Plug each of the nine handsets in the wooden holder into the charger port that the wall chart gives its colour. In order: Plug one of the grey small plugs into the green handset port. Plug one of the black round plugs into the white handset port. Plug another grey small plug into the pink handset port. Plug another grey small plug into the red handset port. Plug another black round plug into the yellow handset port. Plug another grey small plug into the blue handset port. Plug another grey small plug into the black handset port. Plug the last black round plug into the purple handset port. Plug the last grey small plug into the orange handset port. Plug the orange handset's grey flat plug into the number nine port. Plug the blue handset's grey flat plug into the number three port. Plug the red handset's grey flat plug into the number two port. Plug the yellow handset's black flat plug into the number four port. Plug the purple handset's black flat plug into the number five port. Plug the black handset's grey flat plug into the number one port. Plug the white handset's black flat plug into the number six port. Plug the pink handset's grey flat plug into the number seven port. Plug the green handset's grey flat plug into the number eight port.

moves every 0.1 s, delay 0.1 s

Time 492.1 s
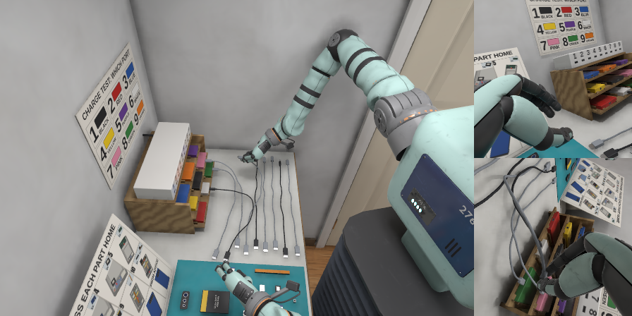C544 R506687437431566529461500408001t513530605i513549606m505537554e579594461 L496682333484569570584547473025t513480604i518442605m504442605e566650238

R491498475499486500500
R491501470499489499500t501509498i501492498m500501499
R490504465499491499500t501508498m500501500
R490506461499492500500
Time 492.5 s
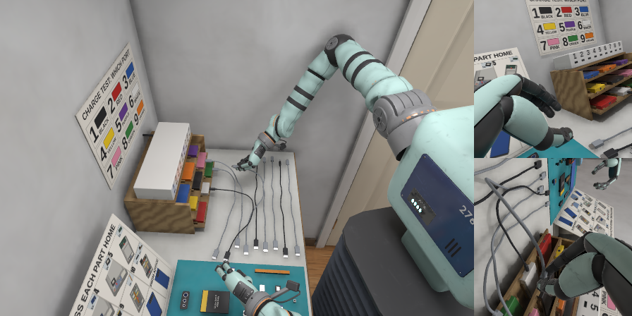C544 R501688425428567515479499402001t513530605i513549606m505538553e577601461 L496682333484569570584547473025t513480604i518442605m504442605e566650238

R490509459499492500500m500499501
R489512459499492499500t502509497
R488513462499492499500t502510497i502490497
R488513466499493500500m500500499
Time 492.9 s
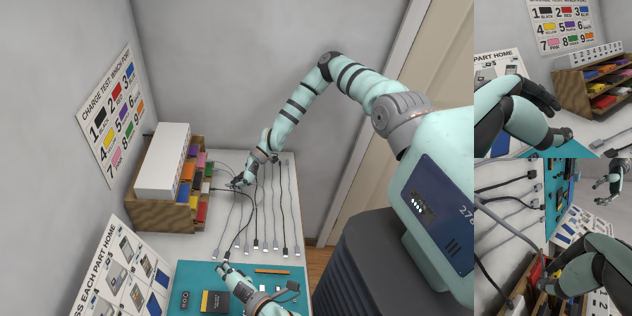C544 R495694408427568505491498400001t513530605i513550606m506537554e570614458 L496682333484569570584547473025t513480604i518442605m504442605e566650238

R487512473500495500500
R487512480m500501499
R487512485500499500500
R487511489
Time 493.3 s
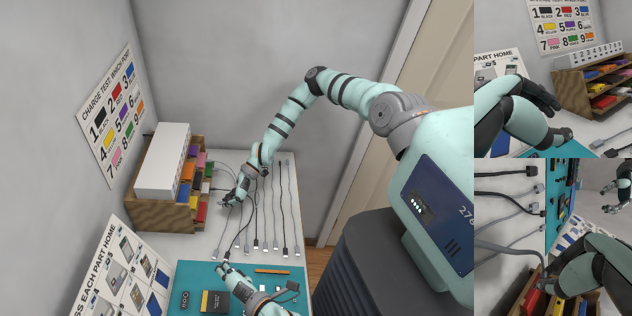C544 R489700397427568500498497400001t513530605i514549606m506538553e562622453 L496682333484569570584547473025t513480604i518442605m504442605e566650238

R489509492
R492507493
R495505496t501508497
R497502498t501506498i500493498m500500501
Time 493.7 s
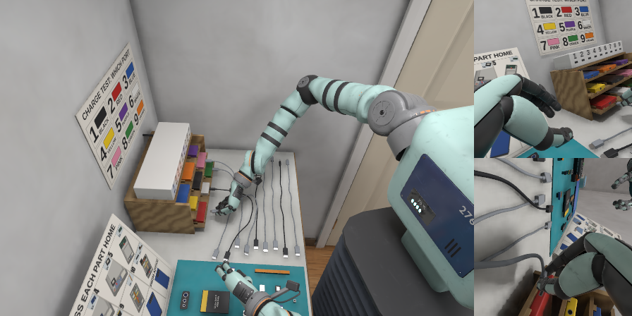C544 R484705394427568499498497400001t513530605i514549606m506538553e558625450 L496682333484569570584547473025t513480604i518442605m504442605e566650238

Ri500494498m500499502
Rm500499503
R501498499
hold
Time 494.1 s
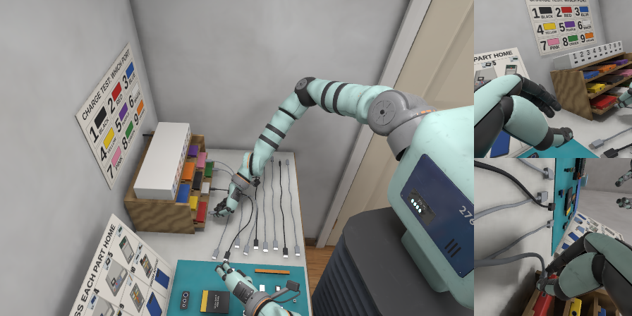C544 R483705394427568500498497400001t513530605i513550606m506537555e557625450 L496682333484569570584547473025t513480604i518442605m504442605e566650238

hold
hold
hold
hold
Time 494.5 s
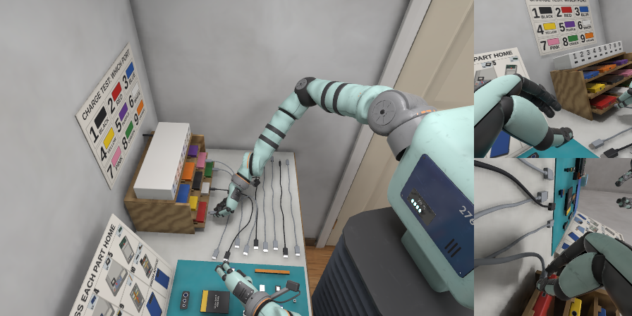C544 R483705394427568500498497400001t513530605i513550606m506537556e557625449 L496682333484569570584547473025t513480604i518442605m504442605e566650238

hold
hold
hold
hold
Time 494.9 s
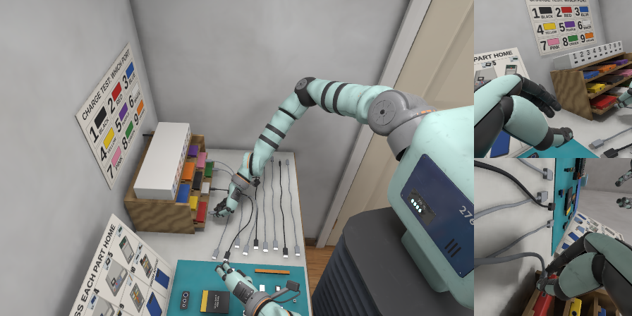C544 R483705394427568500498497400001t513530605i513550606m506537556e557625449 L496682333484569570584547473025t513480604i518442605m504442605e566650238

hold
R499498499501500501500
R497498498501501502500
R497498498501501503500
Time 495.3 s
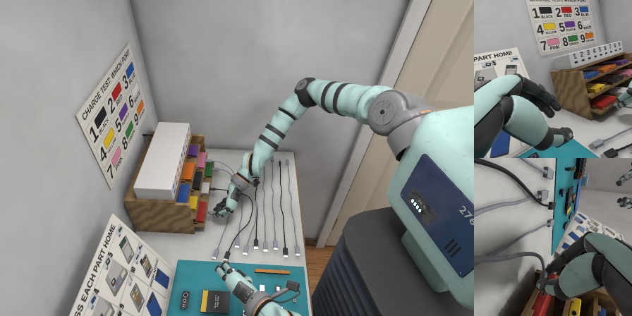C544 R482705393426567501497498400001t513530605i513550606m506537556e558627449 L496682333484569570584547473025t513480604i518442605m504442605e566650238

R497497499501501503500
hold
hold
hold
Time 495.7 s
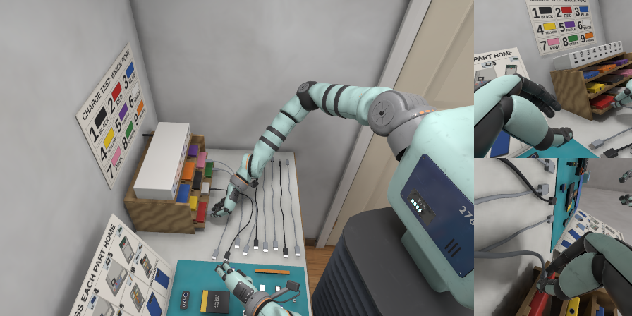C544 R481705393424565502497499400001t513530605i513550606m506537556e559629449 L496682333484569570584547473025t513480604i518442605m504442605e566650238

R501498500
hold
R500498500
hold
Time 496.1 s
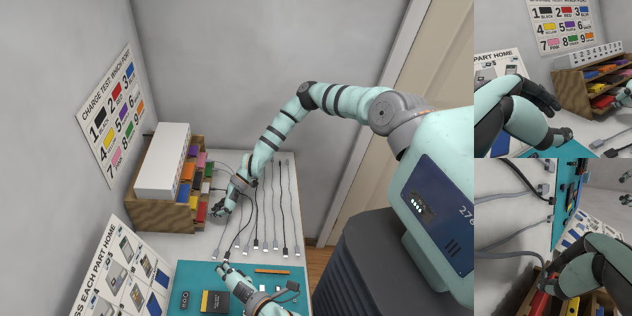C544 R481705394424565502497499400001t513530605i513550606m506537556e559629449 L496682333484569570584547473025t513480604i518442605m504442605e566650238

R499498500
R499499500
R499499500
R499499499
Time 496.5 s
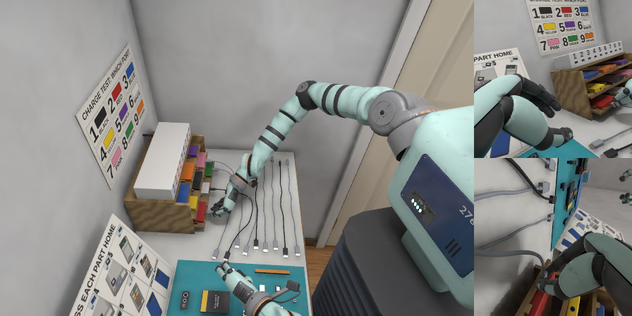C544 R480705394424565502497499400001t513530605i513550606m506537556e558628449 L496682333484569570584547473025t513480604i518442605m504442605e566650238

R499498499
Rt500508498i501493498m500500501
R501498499t500509497i502491497m499500500
Rm500500499
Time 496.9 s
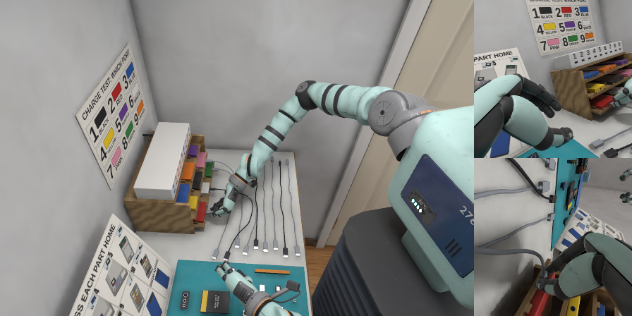C544 R480705394424565502496499400001t514530605i513550606m505537556e558628449 L496682333484569570584547473025t513480604i518442605m504442605e566650238

hold
Rm500500498
hold
hold
Rt500507498i500493498
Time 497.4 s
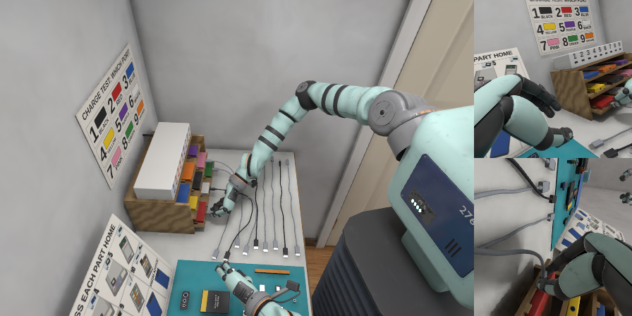C544 R480705394424565502497499400001t513530605i514549606m505537554e558628449 L496682333484569570584547473025t513480604i518442605m504442605e566650238

R499499499m500500501
R497499500
R496498500t500508498i501492498
R495498499t500509497i502490497
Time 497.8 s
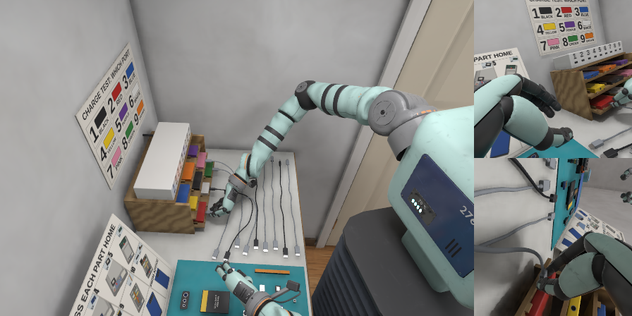C544 R479705394424565502497499400000t513530604i513549606m505537555e557628448 L496682333484569570584547473025t513480604i518442605m504442605e566650238

R495498499t500510497m500500499
R496498500t500508497
R497499500t500508497m500501498
R496498499t500506498i500494498
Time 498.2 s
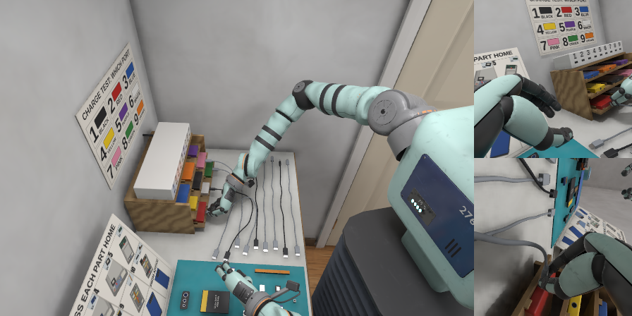C544 R477705394424565502497499400000t513533604i514547606m505537554e555627447 L496682333484569570584547473025t513480604i518442605m504442605e566650238

R497498499t500507498i500492498
Rt501508498i501491497
Rt501509497i502490496
hold
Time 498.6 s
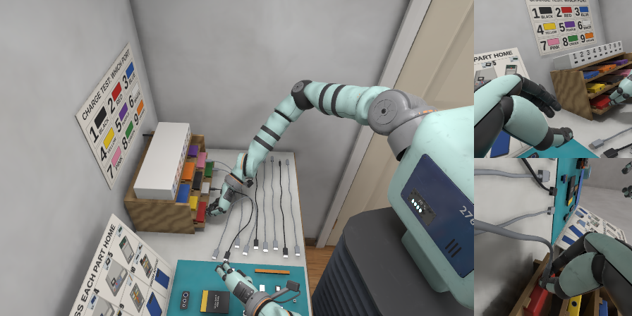C544 R476705394424565502497499400000t513533604i514546606m505538553e554627447 L496682333484569570584547473025t513480604i518442605m504442605e566650238

hold
Rt501508497i501492497
Rt500503499i500497499
R501499500t500499500i500501500
Rt500499500
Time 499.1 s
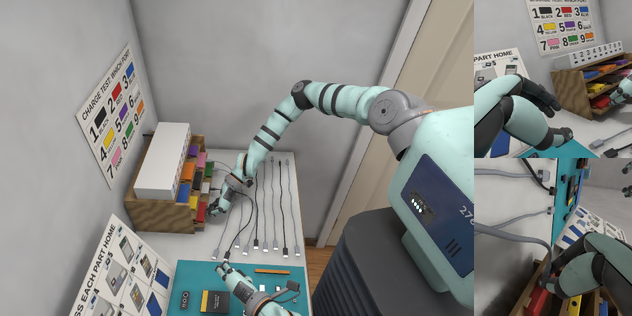C544 R476705394424565502497499400000t513533604i514547605m505538553e554627447 L496682333484569570584547473025t513480604i518442605m504442605e566650238

Rt500498500i500501500
Rt500498500i500502500
Rt500495500i499505500
R502498499t500492500i499507499m500500502
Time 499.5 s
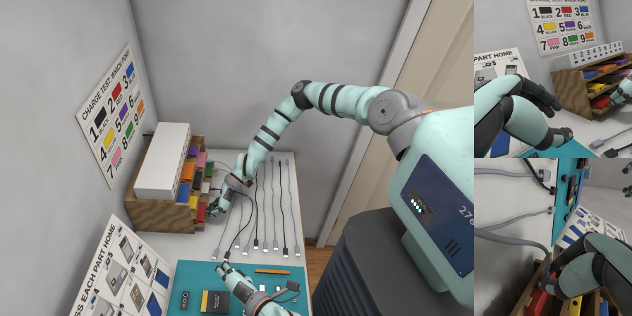C544 R476705394424565502497499400000t513531604i514549605m505538553e554627447 L496682333484569570584547473025t513480604i518442605m504442605e566650238

Rt500491501i499505500m500498504
Rt500495500m500499507
Ri500502500m500500504
R504499499t500499500m500501503
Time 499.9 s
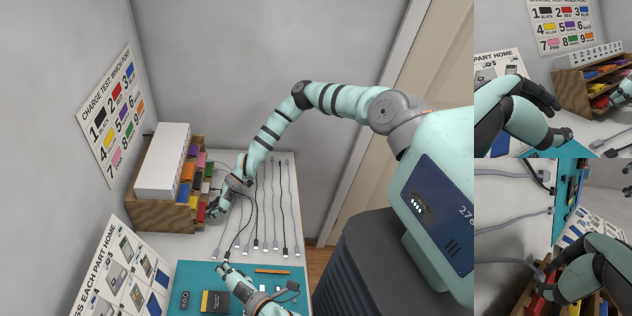C544 R476705394424565502497499400010t513523604i513555605m505536558e554627447 L496682333484569570584547473025t513480604i518442605m504442605e566650238

R507499498i500501500m500500502
R509499498m500500502
R510500498m500500502
R507500498m500500502
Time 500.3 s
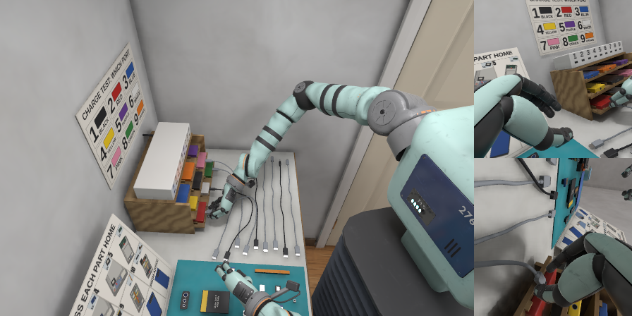C544 R479705394424565502497499400012t513522604i513556605m505537561e557629448 L496682333484569570584547473025t513480604i518442605m504442605e566650238

hold
R502498499
hold
hold
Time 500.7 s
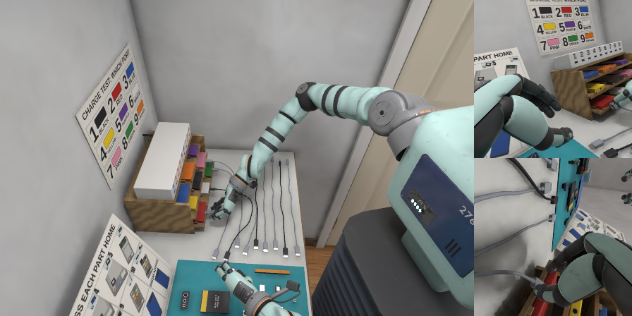C544 R480706394424565502497499400012t513522604i513556605m505537562e558629449 L496682333484569570584547473025t513480604i518442605m504442605e566650238

hold
hold
hold
hold
